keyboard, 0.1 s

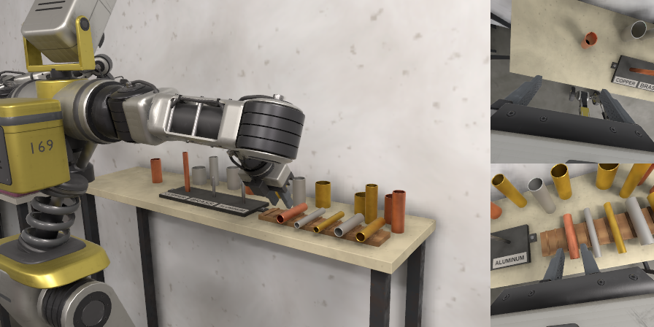R 72 326 1012, 38 79 48, 78 0 -62, 31. L -411 201 1409, 11 98 14, 78 0 -62, 110. Base. Camera 393, -1 22 97, 100 4 0

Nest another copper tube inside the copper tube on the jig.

R> f8
